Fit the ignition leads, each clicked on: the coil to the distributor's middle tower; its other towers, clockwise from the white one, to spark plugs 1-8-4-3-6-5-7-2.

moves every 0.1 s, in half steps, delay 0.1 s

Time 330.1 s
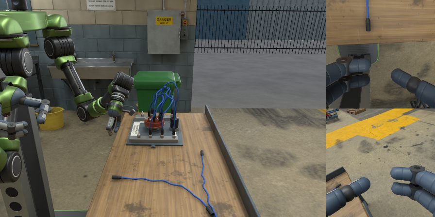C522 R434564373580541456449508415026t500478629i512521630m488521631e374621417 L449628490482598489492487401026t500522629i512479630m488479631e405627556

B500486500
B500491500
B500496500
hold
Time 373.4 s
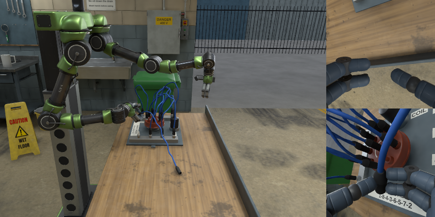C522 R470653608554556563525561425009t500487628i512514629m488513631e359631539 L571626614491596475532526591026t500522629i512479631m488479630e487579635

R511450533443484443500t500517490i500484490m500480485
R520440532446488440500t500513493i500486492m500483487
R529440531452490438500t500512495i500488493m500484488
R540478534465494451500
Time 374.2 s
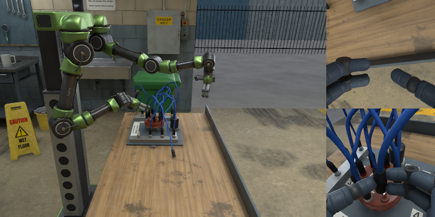C522 R480647619576547545551501414010t500487629i512514629m488513631e375637531 L571626614491596475532526591026t500522629i512479631m488479630e487579635

Rt500513492i500488493m500484487
Rt500513493m500484488
hold
hold
hold
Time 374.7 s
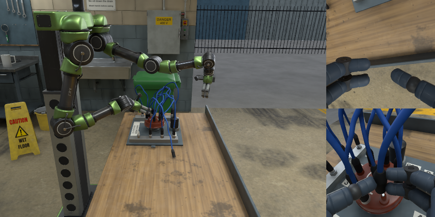C522 R482651619576547545551500414010t500487629i512514629m488513631e377637532 L570626614491596475532526591026t500522629i512479631m488479630e487579635

hold
R497508499495500496500
R496514500493500493500
R494522499492500491500
R496522500493500493500
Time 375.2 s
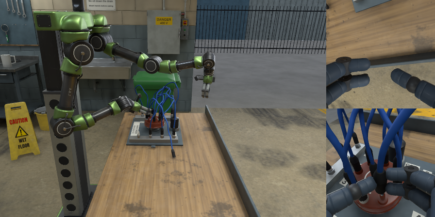C522 R482652619577546544551497414010t500487629i512514629m488513631e377637532 L571626614491596475532526591026t500522629i512479631m488479630e487579635

R497522499494500494500
R497520499
R497520499
R498520501
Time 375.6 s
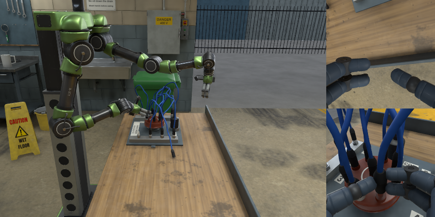C522 R482656619579545543551493414010t500487629i512514629m488513631e376637531 L571626614491596475532526591026t500522629i512479631m488479630e487579635

R498520501
R498522501
R498528501
R498532501
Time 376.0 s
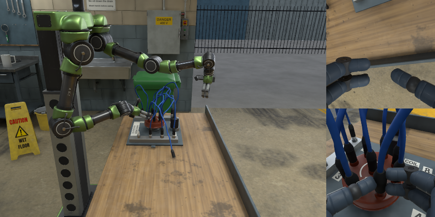C522 R482660619579544543551493414010t500487629i512514629m488513630e376637530 L571626614491596475532526591026t500522629i512479631m488479630e487579635

R499540503t500515491i500487493m500483488
R501540502t500517488i500485491m500481486
R499540503t500521482i500484491m500482490
R501530502
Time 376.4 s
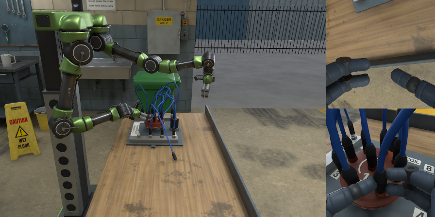C522 R482663619579543543550493414010t500487628i512514629m488513629e376636530 L570626614491597475532526591026t500522629i512479631m488479630e487579635

R498526501
R497520499t500520485
R497512499499498503500
R496504498
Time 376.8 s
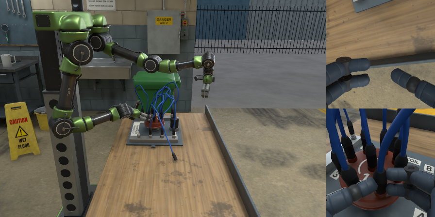C522 R482663619579544542550493414009t500488627i512514629m488514629e376637531 L570626614491596475532526591026t500522629i512479631m488479630e488579635

R496502498
hold
hold
hold
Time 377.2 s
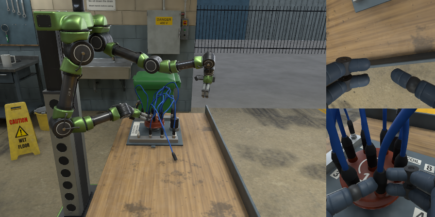C522 R482663619579545543551493414009t500488627i512514629m488513630e376637530 L571626614491596475532526591026t500522629i512479631m488479630e487579635

hold
R497504499t500515489i500488494m500486492
Rt500506497i500495498m500495498
Rt500499500i500501500m500501500
Rt500498500i500502500m500502500
Rt500497500i500503500m500504500
Rt500496500i500504500m500505500
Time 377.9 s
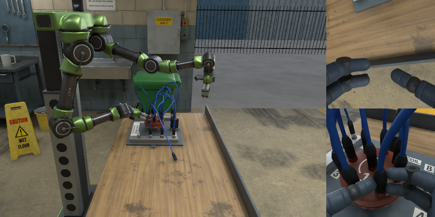C522 R482663619579544543551493414012t500486628i512516629m488514630e376637530 L570626614491596475532526591026t500522629i512479631m488479630e487579635

Rt500493501i500505500m500506500
Rt500493502i500503501
Rt500496501
Rt500498501
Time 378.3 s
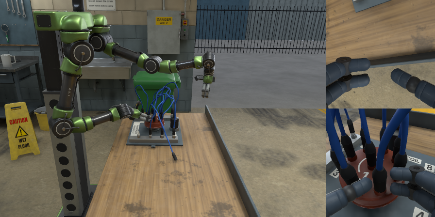C522 R482663619579545543551493414023t500480628i512520630m488520630e376637530 L571626614491596475532526591026t500522629i512479631m488479630e487579635

R498496501
R494480499
R485462495
R468438487
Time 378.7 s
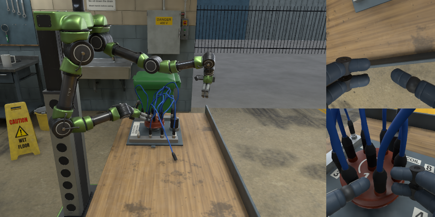C522 R481662619578545543551493414026t500478629i512521630m488521630e376636530 L571626614491596475532526591026t500522629i512479631m488479630e487579635

R452422476501500502500
R441432466505502516500
R442456461511504536500
R457498465519504557500
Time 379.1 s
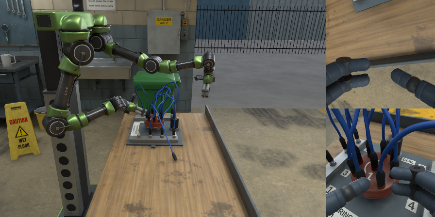C522 R474650614576548543551497414026t500478629i512521630m488521630e370634526 L570626614491596475532526591026t500522629i512479631m488479630e487579635

R473532472527504573500
R485544479535502579500
R489536479541500581500
R494516471548496576500
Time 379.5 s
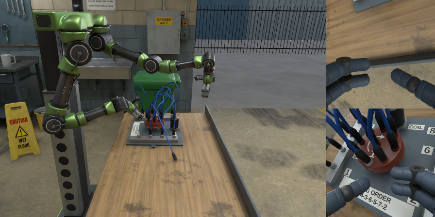C522 R468655609552568552543532415026t500478629i512521630m488521630e366634533 L571626614491596475532526591026t500522629i512479631m488479630e487579635

R496494460553494570500
R502468440560492562500
R507448420562490553500
R511434394557492542500
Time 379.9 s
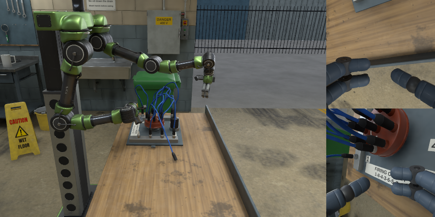C522 R467654602522563575524571434026t500478629i512521630m488521630e371637547 L571626614491596475532526591026t500522629i512479631m488479630e487579635

R518430378546498535500
R535440382517514532500
R553454396487532532500
R571466413463552528500
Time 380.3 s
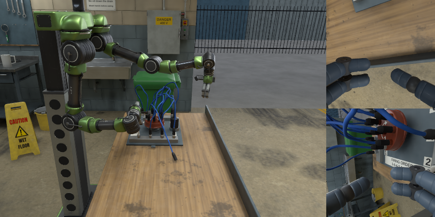C522 R472643582512547587505587452026t500478629i512521630m488521630e384640555 L571626614491596475532526591026t500522629i512479631m488479630e487579635

R578474418454566521500
R572482401461568513500
R558488374470566505500
R540498352480560498500
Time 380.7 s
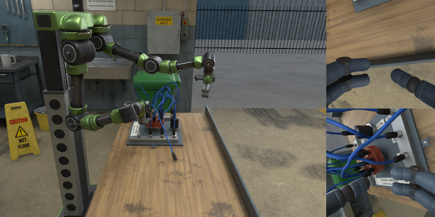C522 R485639566532568566474573437026t500478629i512521630m488521630e389641555 L571626614491596475532526591026t500522629i512479631m488479630e487579635

R524506346485554495500
R519508356486548497500
R519506375486544497500
R519502403487536499500
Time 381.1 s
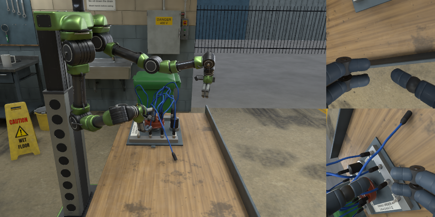C522 R490640540551572547456568442026t500478629i512521630m488521630e392641557 L571626614491596475532526591026t500522629i512479631m488479630e487579635

R516500431488528500500
R509500461491518501500
R504498483
hold
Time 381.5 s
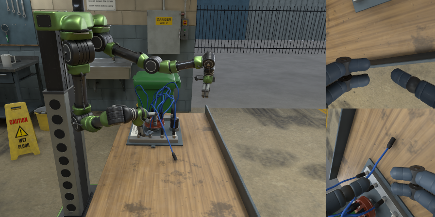C522 R493640528557575534447565446026t500478629i512521630m488521630e395642556 L571626614491596475532526591026t500522629i512479631m488479630e487579635

hold
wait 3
R498500504
hold
hold
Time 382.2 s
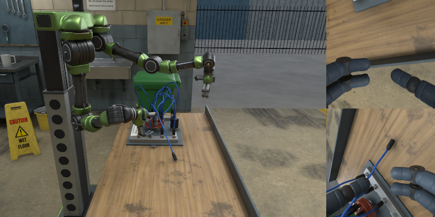C522 R494640527557575533447565446026t500478629i512521630m488521630e395642556 L571626614491596475532526591026t500522629i512479631m488479630e487579635

hold
hold
B500493500
B500482500
B500469500
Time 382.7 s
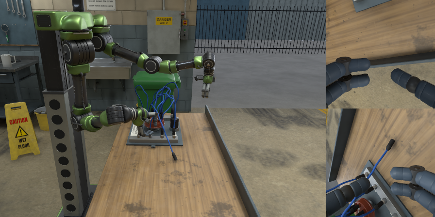C522 R494640527557575533447565445026t500478629i512521630m488521630e395642555 L571626613491596475532527591026t500522629i512479631m488479630e487579634

B501458500
B501448500
B501442500
R499500498 B500440500
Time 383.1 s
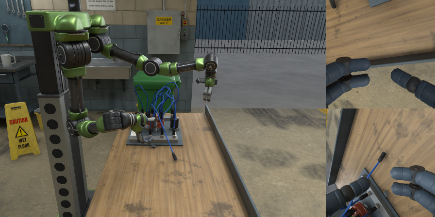C522 R494640508557575533447565446026t500478629i512521630m488521630e395642539 L571626594491596475532526591026t500522629i512479631m488479630e488579618

B501442501
B501446501
B501453500
B500463500
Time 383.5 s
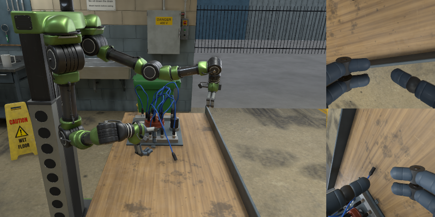C522 R494640483557575533447565446026t500478629i512521630m488521630e395642515 L571626569491597476532526591026t500522629i512479631m488479630e488579594

B500474500
B500487500
hold
hold
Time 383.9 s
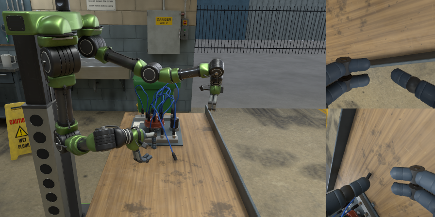C522 R494640473557575533447565446026t500478629i512521630m488521630e395642503 L571626560491597476532526591026t500522629i512479631m488479630e488580582

hold
hold
hold
hold
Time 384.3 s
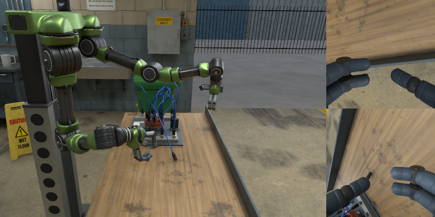C522 R494640475557575533447565445026t500478629i512521630m488521630e395642503 L571626561491596475532526591026t500522629i512479631m488479630e488579582

hold
hold
hold
L482510494503506501500
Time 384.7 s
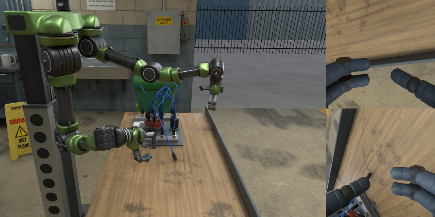C522 R494640474557575533447565446026t500478629i512521630m488521630e395642503 L571626560491597475532526591026t500522629i512479631m488479630e488579582

L465522482508514502500
L438542465515524505500
L418556455520532506500
L393572442526540507500
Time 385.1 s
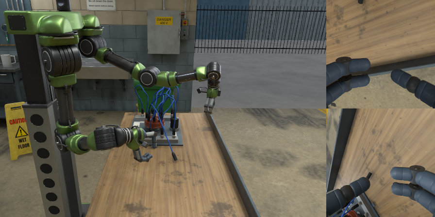C522 R494640475557575533447565446026t500478629i512521630m488521630e395642503 L565631557487597482539522589026t500522629i512479631m488479630e485585579

L377582435530546507500
L368588432530550507500
L365588431530552507500
L364588434529552505500
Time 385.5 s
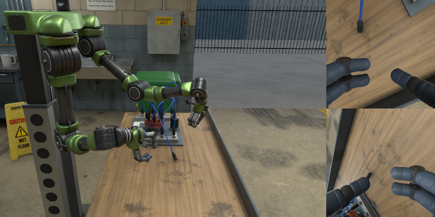C522 R494640474557575533447565446026t500478629i512521630m488521630e395642503 L544645546481598503562509578026t500522629i512479631m488479630e471603571

L370590440528548504500
L402602460521536503500
L441610481511520503500
L473600498504508502500
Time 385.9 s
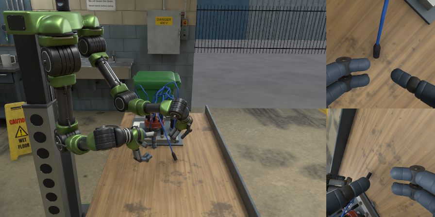C522 R494640474557575533447565446026t500478629i512521630m488521630e395642503 L524662537483596523580500560026t500522629i512479631m488479630e453617567

L489578505
L494544506
hold
L497502502
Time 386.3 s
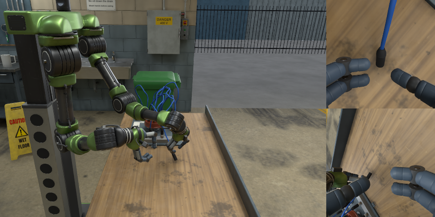C522 R495640475557575533447565446026t500478629i512521630m488521630e395642503 L522675537482595525581500558026t500522629i512479631m488479630e450619567

hold
hold
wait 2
L501498502
hold
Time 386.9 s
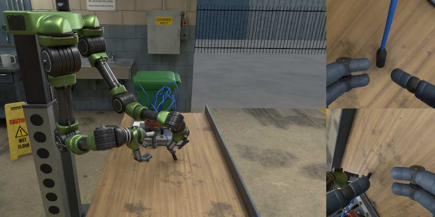C522 R494640474557575533447565446026t500478629i512521630m488521630e395642503 L522675537482595524581500558026t500522629i512479631m488479630e450619567

hold
hold
L497514507503500501500t500502500i500498500m500498500
L496528512506500501500
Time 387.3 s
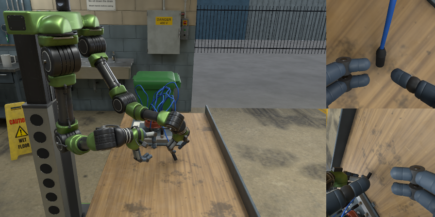C522 R494640474557575533447565446026t500478629i512521630m488521630e395642503 L523675537482595524581500558026t500522629i512479631m488479630e451619567

L493538516507500503500t500502500
L493538516507498503500
L492534514505498504500
L492532514
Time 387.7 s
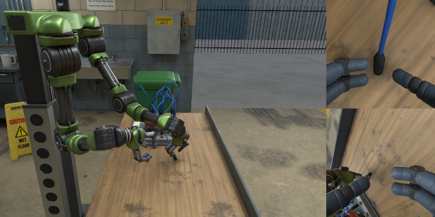C522 R494640474557575533447565446026t500478629i512521630m488521630e395642503 L522681539480594528581500559030t500524629i512477631m488477630e451619567

L491528513
L491526513
hold
hold
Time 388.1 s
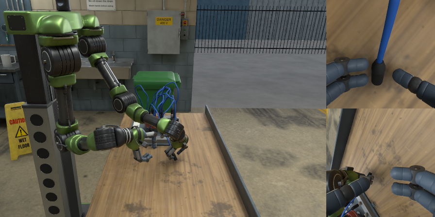C522 R494640474557575533447565446026t500478629i512521630m488521630e395642503 L521686541479593529581500559030t500524629i512477631m488477630e451619567

L498500501
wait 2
Lt500496500i500505499m500504500
Lt500495500m500505500
Lt500495500i500505500
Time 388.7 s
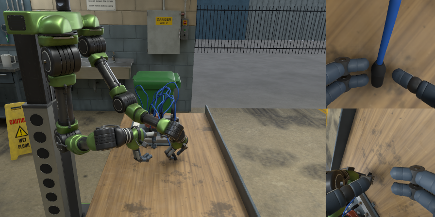C522 R494640474557575533447565446026t500478629i512521630m488521630e395642503 L521687541479594529581500559027t500522629i512478631m488479630e451619568

Lt500495500i500505500m500505500
Lt500495500i500505500m500505500
Lt500495500i500505500m500505500
Lt500495500i500505500m500505500
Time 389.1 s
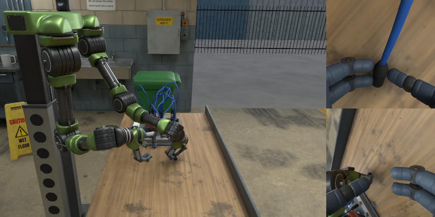C522 R494640474557575533447565446026t500478629i512521630m488521630e395642503 L521687541479594529581500559015t500516630i512484631m488484631e451619568

Lt500496498i500503499m500503499
Lt500487491i500509494m500510494
Lt500480484i500515490m500516490
Lt500479482i500518488m500518488
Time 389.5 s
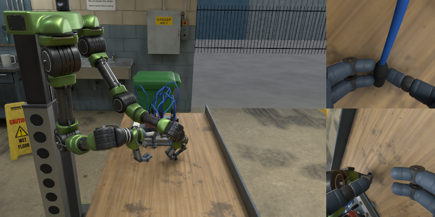C522 R494640474557575533447565446026t500478629i512521630m488521630e395642503 L521687541479594529581500559011t500514628i512486630m488485631e451619568

Lt500480485i500519489m500519488
Lt500482488
Lt500484491i500521487
L498496501m500520487
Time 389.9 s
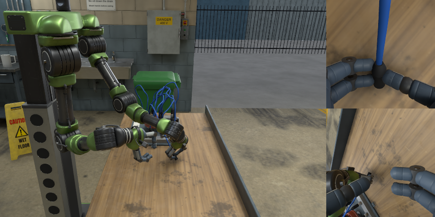C522 R494640474557575533447565446026t500478629i512521630m488521630e395642503 L521687541479594529581500559009t500510625i512484631m488485631e451619568

L498478501
L498456504
L494428509503506501500
L481410522508512502500
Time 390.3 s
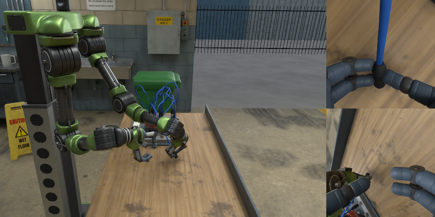C522 R494640474557575533447565446026t500478629i512521630m488521630e395642503 L521682541479594529581500559009t500511625i512485631m488486631e451619568

L454410550521528508500t500484492i500521486m500520486
L424422578533544512500
L397438595546556514500
L384446598553560509500
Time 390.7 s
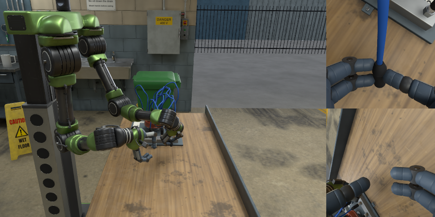C522 R494640474557575533447565446026t500478629i512521630m488521630e395642503 L513668550482588544590497543009t500511626i512485631m488486631e443626572

L381450596556562507500
L383452592557562504500t500485491i500521484m500520485
L380448587557556504500
L376444580554546504500
